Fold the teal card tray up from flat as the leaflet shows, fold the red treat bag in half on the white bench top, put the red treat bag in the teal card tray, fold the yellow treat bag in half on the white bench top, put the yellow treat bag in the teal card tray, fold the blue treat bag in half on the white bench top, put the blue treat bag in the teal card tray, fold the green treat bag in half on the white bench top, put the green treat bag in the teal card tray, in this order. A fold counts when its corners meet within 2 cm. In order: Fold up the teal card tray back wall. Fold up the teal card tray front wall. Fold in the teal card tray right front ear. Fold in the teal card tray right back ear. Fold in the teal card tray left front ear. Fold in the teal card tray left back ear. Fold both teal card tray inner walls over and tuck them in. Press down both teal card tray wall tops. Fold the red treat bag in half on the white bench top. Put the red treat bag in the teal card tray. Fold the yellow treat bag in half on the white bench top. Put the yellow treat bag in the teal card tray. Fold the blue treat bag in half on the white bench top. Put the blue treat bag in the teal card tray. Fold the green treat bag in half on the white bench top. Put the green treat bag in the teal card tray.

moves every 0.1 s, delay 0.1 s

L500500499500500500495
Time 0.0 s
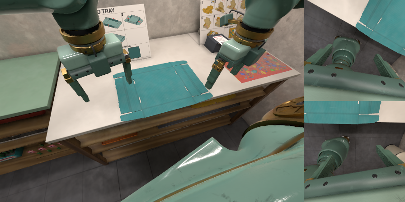C553 R554570322499600500585500552110e614496286 L469564307500600500585500552110e413507263 E469554

L493504498500505500500
R500499499 L481510495500512500495
L474513493500515500500
L472514493500516500495
L473514493500517500500
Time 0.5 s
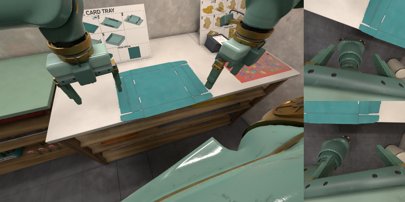C553 R554570322499600500585501552110e614496286 L459570305500600500594500533095e403513259 E469554

L473515493500517500495
L473515493500517501500
L473514492500517501495
L473514493500516500500
L473514493500516500495
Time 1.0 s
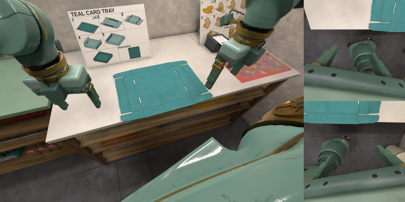C553 R554570322499600500585501552110e614496286 L444578301500600500600500500085e391524252 E469554

L473515493500517500500e483523484
L473515493500517501495e485523484
L473514493500516501500e486520483
L474514493500516500495
L474515493500517500500
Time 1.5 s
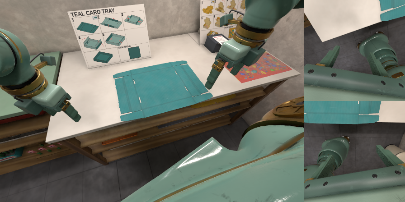C553 R554570322499600500585501552110e614496286 L429587297501600500595500468070e382536242 E469554

L473515493500517501500
L480510494500512501500
L492504497
hold
hold
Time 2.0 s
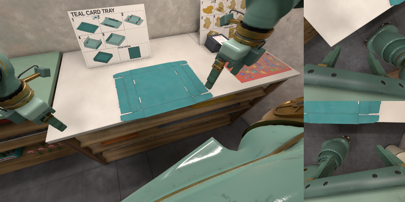C553 R554570322499600500585501552110e614496286 L421591295500600500588500452070e379541236 E469554

hold
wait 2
R499500499500501501500
R494501499499503504500
R489501497497506507500e503505502
R483501496496509510500e503506502
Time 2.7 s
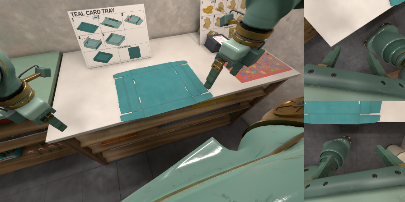C553 R553570322495600499587505549110e615497286 L421591295500600500588500452070e379541236 E469554

R477501496495511514500e505511503
R471499495492514518500e507514503
R466495495490518521500e507517504
R461491497487521523500e508520506
R457486498483524525500e507522508
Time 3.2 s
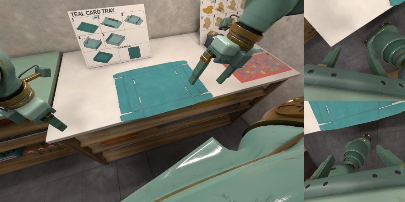C553 R537569320463592490590538521110e618505289 L421591295500600500588500452070e379541236 E469554

R454479501479526527500e506524509
R453472505475528528500
R454467510469530529500
R457462516464531529500
R462459523459530529500
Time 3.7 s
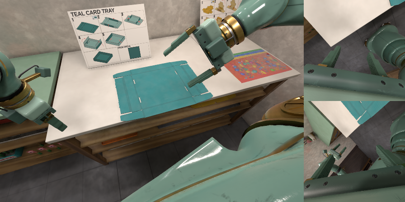C553 R512555322417554486553569451110e621519296 L421591295500600500588500452070e379541236 E469554

R467460530453529528500
R472465537448528527500e495531520
R477472542444527525500e491531522
R479483545441525522500e487528523
R480496545438522520500e482526525
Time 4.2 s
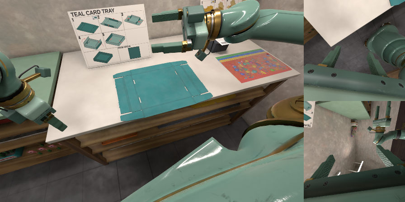C553 R497537342401504510490497401110e616535307 L421591295500600500588500452070e379541236 E469554

R480509543436521518500e481522526
R479522537436520514500e478519526
R478534527437518510500e474515526
R478544517439518505500e473511525
R478548506443518500500e470508525
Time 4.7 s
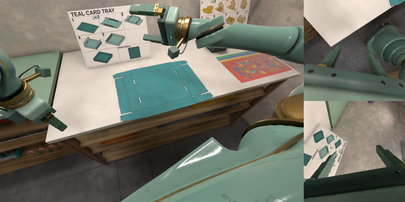C553 R485548361409512540477405477110e603545321 L421591295500600500588500452070e379541236 E469554

R480551494447517495500e467505524
R483550484452517491500e467502522
R488547475458516487500e467500520
R493542468463515484500e467497518
R499537465468513481500
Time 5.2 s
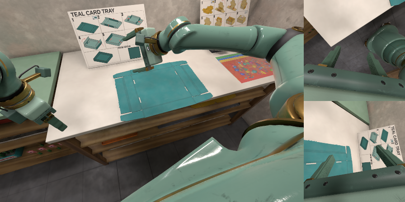C553 R476575354429562533473433569110e586546333 L421591295500600500588500452070e379541236 E469554

R504530464473512479500
R508524465477511479500
R511518467482509479500
R513512471487508479500e473491508
R514507475490506480500e474493506
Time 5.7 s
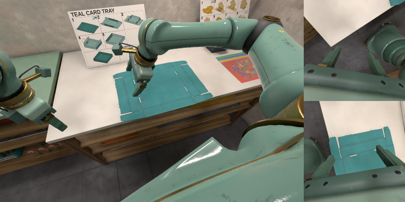C553 R479590336464593509474481595110e570541339 L421591295500600500588500452070e379541236 E469554

R513504479493505482500e478492505
R512502483495504485500e481492504
R511500487497503487500e485493503
R509499490498502490500e486494501
R507498493499502492500e491495501
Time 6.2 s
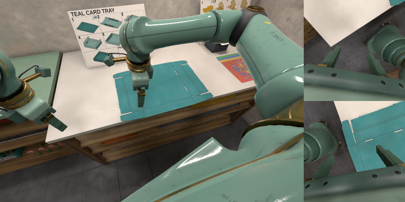C553 R486591326493600501479498598110e560537340 L421591295500600500588500452070e380541236 E469554

R505499495499501495500
hold
R501500499500500499500
hold
R500499500
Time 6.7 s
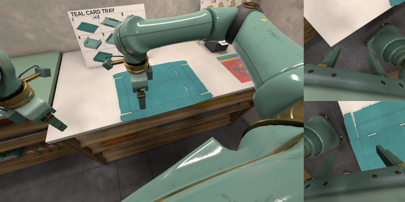C553 R488591324500600500480500598110e559536341 L421591295500600500588500452070e379541236 E469554

hold
hold
B503496497
B506490493
L501500502 B509484489
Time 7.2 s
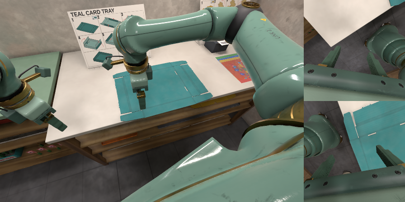C553 R488591325500600500480500598110e560536342 L421591295500600501588500452070e380541238 E469554

B513479485
B515474482
B517470479
B520467477
B521464475
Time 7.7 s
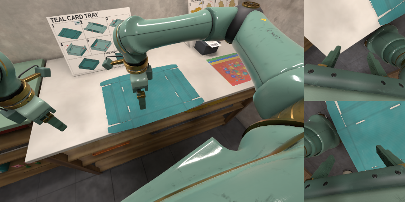C553 R488591324500600500480500598110e561536343 L421591295500600500588500452070e381541240 E469554

R500500500 B521462474
B522462473
B522463474
B521464475
B519467477
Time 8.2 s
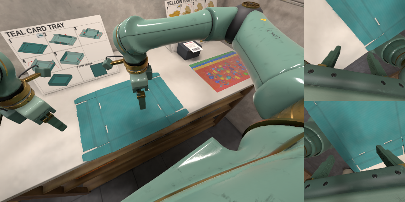C553 R488591324500600500480500598110e561536342 L421591295500600500588500452070e381541240 E469554

B517470479
B515474481
B513479485
B510484489
B506490493
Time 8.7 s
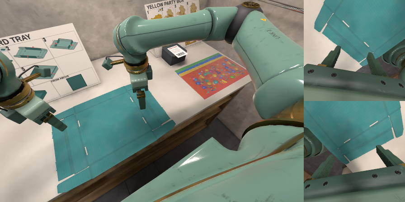C553 R488591324500600500480500598110e559536341 L421591295500600500588500452070e380541237 E469554

B503495497
hold
hold
hold
hold
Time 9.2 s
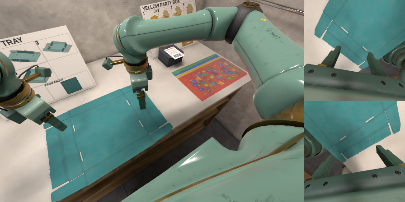C553 R488591324500600500480500598110e559536341 L421591295500600500588500452070e379541236 E469554

E507500
E529499
E559497
E580496
E581496
E560497
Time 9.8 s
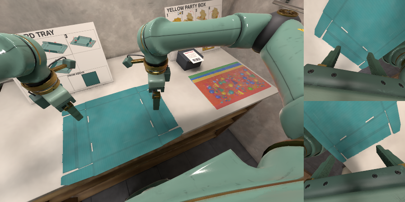C553 R511591324500600500505500600110e583537323 L439591312500600500573500432070e384542266 E483553

hold
hold
hold
hold
hold
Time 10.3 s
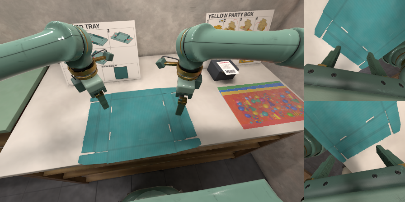C552 R525592321500600500521500598110e596537308 L452592321500600500561500421070e391542284 E492553

hold
R480500494500498500496 L503501523500504500490
R459501488500496500492 L506504546500509500477
R452503487500496500500 L505510553500511500500
R452504486500496500495 L505513552501512500486
R453505486500495501500 L507517550502513500500
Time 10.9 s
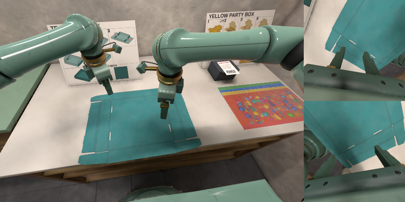C552 R506593315501600500515500599097e578536315 L454595342500600499548499412033e404546292 E492553

R454507486501494501495 L507524548502514500482
R454511486501494501500 L505533542502515500500
R455514487500494501493e455515501 L504540535503516500485
R456517487500493501500e457519498 L503545523503516501500
R458521487500492501492e458521495 L502545513503514501500
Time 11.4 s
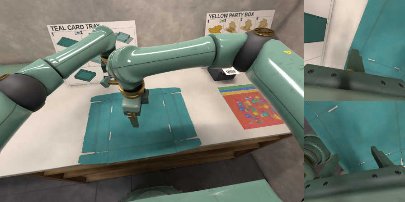C552 R481600308500600500503500600085e552542317 L457614363500600500521500402000e427556297 E492553

R463528488500492500500 L500529506502508500500
R468534490501491501493 L500509502502503500500
R478540492501491501500
R489542495500492501500 L500500500
R496527498500495501500
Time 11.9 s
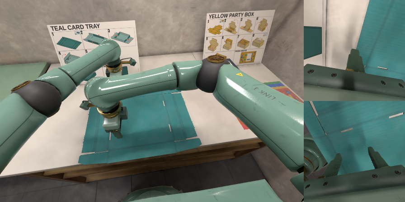C552 R466619304501600499487501599070e537557312 L457622365500600503514503401000e430559297 E492553

R499509500
L500499499
hold
R500500500 L499500500
R498504502 L496503502
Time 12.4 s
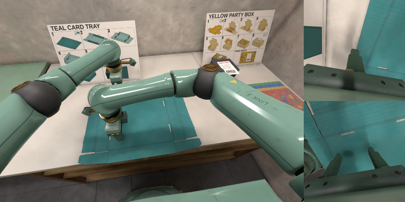C552 R466622304500600500486500599070e537558311 L457622365500600503514503401000e430559297 E492553

R495507503 L493507504
R496508502 L495509503
R499508500 L498508501
R500507500 L501506500
R500505500 L500505499
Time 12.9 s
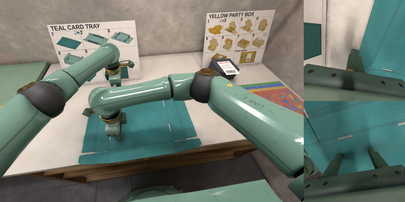C552 R464626305500600500486500599070e536561310 L455626366500600503514503401000e432560297 E492553

R501503499 L500503499
L500502500
R501502499
R501501499 L500500500
hold
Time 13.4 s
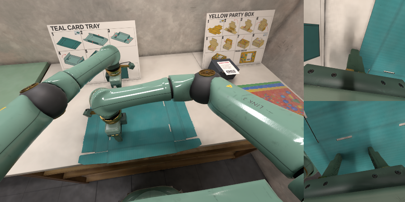C552 R464626305500600500486500599070e536562310 L455628366500600503514503401000e433561297 E492553

hold
hold
L500500499
L500501499
hold
L500501500
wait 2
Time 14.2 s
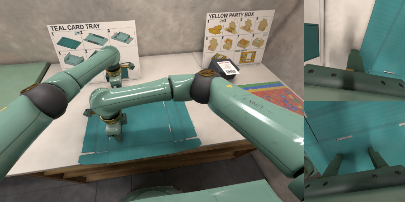C552 R464626305500600500486500599070e536562310 L455628366500600503514503401000e433561297 E492553

hold
hold
L501500499
L501501499
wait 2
R501502501501500499500
R502505501
R502507501 L501501498
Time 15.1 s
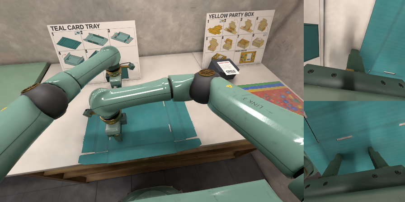C552 R464626305500600500486500599070e536562310 L455628367500600503514503401000e433561297 E492553

R502509502 L501501497
R502510503 L500501496
R502510504 L500501495499500500500
hold
hold
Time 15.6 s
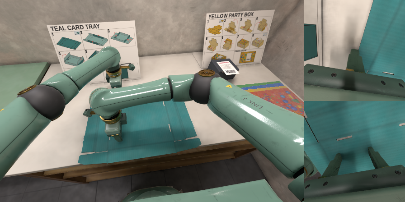C552 R464626305500600500486500599070e535562310 L455628365499600504514504401000e431562297 E492553

L500499496
L500496497
L500492496
L500488495
L500485493
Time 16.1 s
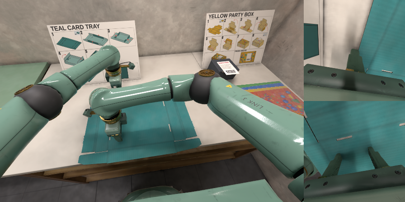C552 R464626305500600500486500599070e535562310 L455625365499600504514504401000e429561297 E492553

L500484492
L499494501
L498507510
L499514509
L500515503
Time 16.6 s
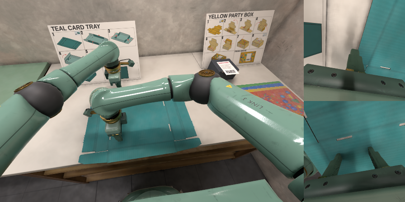C552 R464626306500600500486500599070e535562310 L455625367500600502514502401000e433560298 E492553

L500505496499500500500
L501494490498500500500
L501489488497500499500
L501488486495500499500
L502489485493500499500
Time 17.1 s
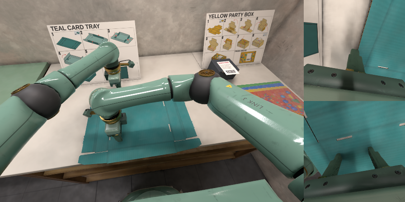C552 R464626305500600500486500599070e535562310 L455622363500600499514499401000e427561297 E492553

L502492483492500499500
L502496480491500499500
L503501477491500499500
L503507475491500499500
L502509476491500498500
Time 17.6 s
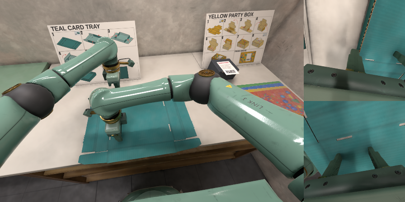C552 R464626306500600500486500599070e535562310 L457619353502599487514487402000e424561296 E492553

L502511479492500499500
L502511483494500499500
L501507490
L500503495
hold
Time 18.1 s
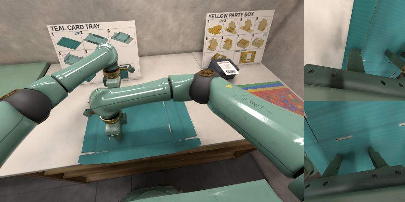C552 R464626305500600500486500599070e535562310 L458622346503598480514480403000e421564294 E492553

hold
hold
hold
hold
hold
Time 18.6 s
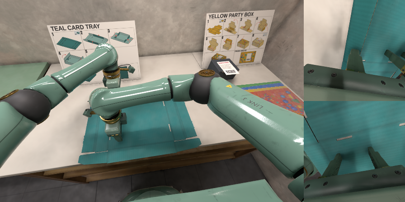C552 R464626305500600500486500599070e535562310 L458622346503598480514480403000e421564294 E492553

hold
hold
L499498506501500501500
L497493515505500501500
R502508504 L496493523508500501500
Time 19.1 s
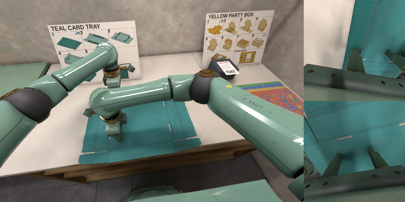C552 R464626306500600500486500599070e535562310 L457620350502599484514484402000e422562296 E492553

R501506504 L495493527510500502500
R501502504 L497489523510500502500
R502496501 L499485513509500501516
R502485491 L502487487506500501500e474497493
R502476479500500500460 L505491461503500500533
